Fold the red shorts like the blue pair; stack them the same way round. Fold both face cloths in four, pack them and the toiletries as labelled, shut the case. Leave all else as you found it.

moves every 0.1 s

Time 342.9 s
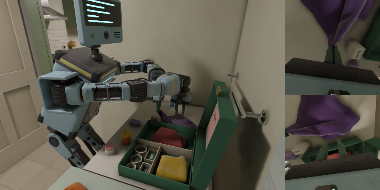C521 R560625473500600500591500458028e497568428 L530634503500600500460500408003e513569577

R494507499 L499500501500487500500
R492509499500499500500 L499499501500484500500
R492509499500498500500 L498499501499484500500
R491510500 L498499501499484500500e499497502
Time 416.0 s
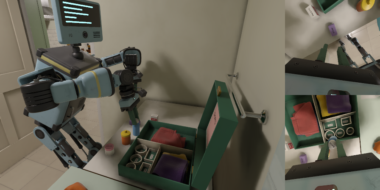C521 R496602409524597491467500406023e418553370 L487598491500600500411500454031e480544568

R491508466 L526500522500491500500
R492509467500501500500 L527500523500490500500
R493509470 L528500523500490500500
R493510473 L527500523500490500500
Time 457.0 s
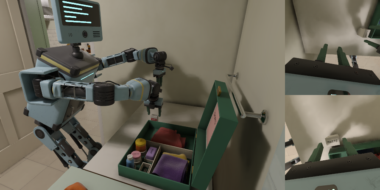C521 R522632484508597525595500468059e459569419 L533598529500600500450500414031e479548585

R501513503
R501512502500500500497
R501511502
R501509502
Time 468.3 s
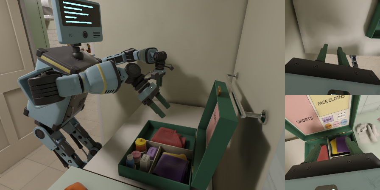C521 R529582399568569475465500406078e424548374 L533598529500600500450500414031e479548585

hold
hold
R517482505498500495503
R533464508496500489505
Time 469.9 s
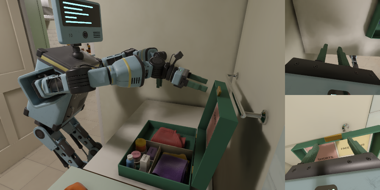C521 R568553402591526467466500406090e445547395 L533598529500600500450500414031e479548585

hold
hold
hold
hold
R510504495
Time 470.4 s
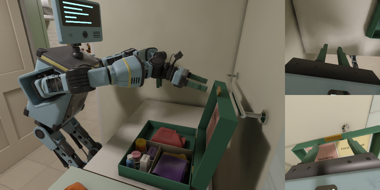C521 R568553401591526467466500406090e445547395 L533598529500600500450500414031e479548585

R519507491
R521508492
R518506494500500500497
R514504495
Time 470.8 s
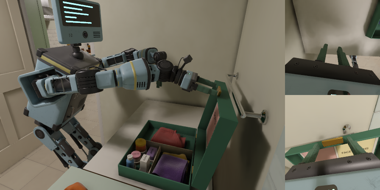C521 R577557398591526467466500406087e450550402 L533598529500600500450500414031e479548585

R511503495
R509504496
R507503497
R504501499
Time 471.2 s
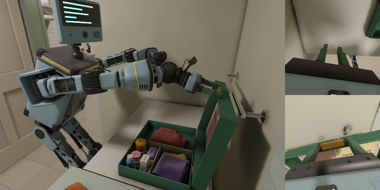C521 R581558397591526467466500406087e454552408 L533598529500600500450500414031e479548585

hold
hold
R500500500500500500494
hold
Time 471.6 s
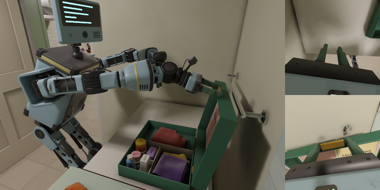C521 R581558397591526467466500406081e454552409 L533598529500600500450500414031e479548585

R500500500500500500494
hold
R500500500500500500494
hold
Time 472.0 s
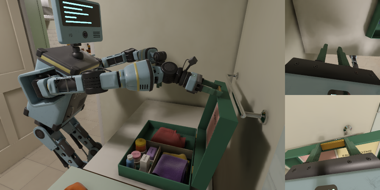C521 R581558397591526467466500406070e454552409 L533598529500600500450500414031e479548585

R500500499500500500494
hold
hold
hold
R496499501
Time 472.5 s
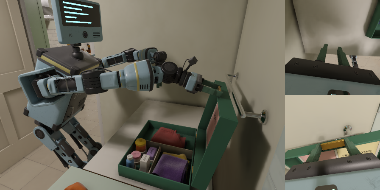C521 R581558397591526467466500406070e454552409 L533598529500600500450500414031e479548585

R492499503500500501500
R489498504501500502500
R486499505501501503500
R484499506502502504500
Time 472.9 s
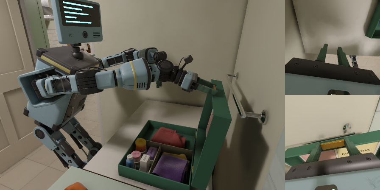C521 R576557399590529468467499406070e450550403 L533598529500600500450500414031e479548585

R483499506502502504500
R481500507503502504500
R479500508503502505500e488489488
R478501509504501505500
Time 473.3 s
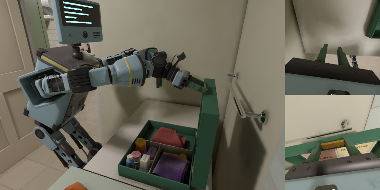C521 R567557402588535467466498406070e446546396 L533598529500600500450500414031e479548585

R477502509504501505500
R475503510504500505500
R474504510504500506500
R474505510504500506500
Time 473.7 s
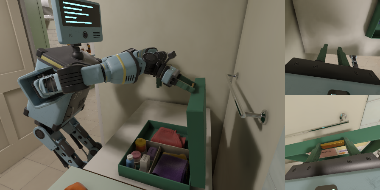C521 R556558406585541468466498406070e440544390 L533598529500600500450500414031e479548585

R474506511505500507500
R474508511505500507500
R474509511504500506500e489495491
R474510510504501506500e488495491
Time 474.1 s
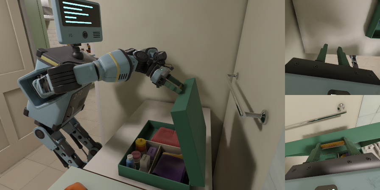C521 R544561410581549469466498406070e435542386 L533598529500600500450500414031e479548585

R475510510504501506500e490497492
R476511510504500506500e491500492
R477511510504500506500e492500493
R478512509504500505500e493500494
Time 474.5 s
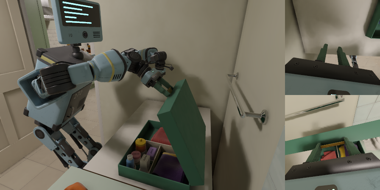C521 R533566414577557471466498406070e431542382 L533598529500600500450500414031e479548585

R480512509504500505500
R481512508504500505500
R483511508504500505500
R484511507504500504500
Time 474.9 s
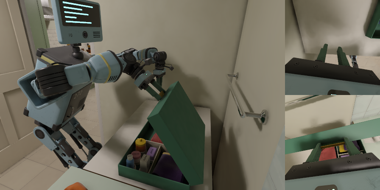C521 R525571417573563472466498406070e428542380 L533598529500600500450500414031e479548585

R486510507503500503500
R488509506503500503500
R489508505503500503500
R491507505502500502500
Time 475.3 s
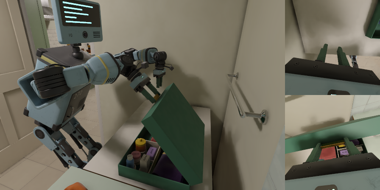C521 R520576419569567474465499406070e427543378 L533598529500600500450500414031e479548585

R493505504502500501500
R496503503
hold
hold
hold
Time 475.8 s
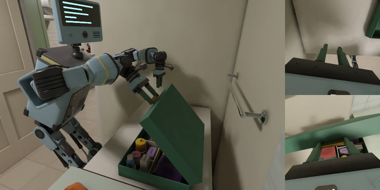C521 R518577419569568474465499406070e426544378 L533598529500600500450500414031e479548585

R497502502501499501500
R494505504501499502500
R492507504502500502500
R491508505502500502500
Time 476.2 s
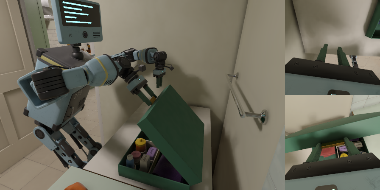C521 R516579420567570475465499406070e426544377 L533598529500600500450500414031e479548585

R489510505502500503500e497500498
R488512506503500504500e497500498
R487514506503500504500e498503498
R486516507503500504500e498504497
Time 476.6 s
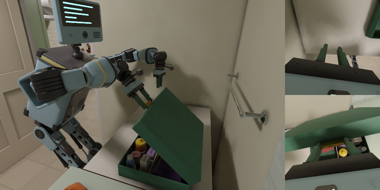C521 R510585422563574476466499406070e425545376 L533598529500600500450500414031e479548585

R485518507503500504500
R486519507503500505500
R485521507504500505500
R485522507504500505500
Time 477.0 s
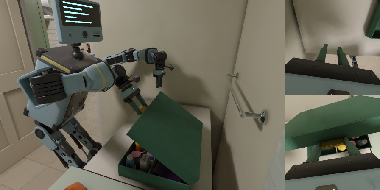C521 R504594425558578478466499406070e425547375 L533598529500600500450500414031e479548585

R486523507504500505500
R486524507504500506500
R487524506504500506500e500505499
R488525506504501506500
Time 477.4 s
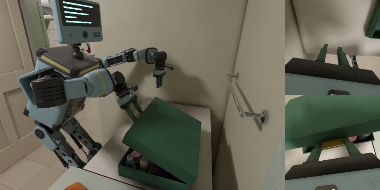C521 R499605427551583480466499406070e425551375 L533598529500600500450500414031e479548585

R489525506504501505500
R490524505503500505500
R491524505503500506500
R492523504503501506500
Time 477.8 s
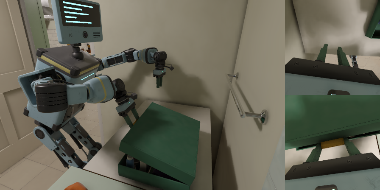C521 R495616428545588483466499406070e426555374 L533598529500600500450500414031e479548585

R493522504503500505500
R494521504503501504500
R495520503503501504500e501506499
R495518503503501504500e503504502
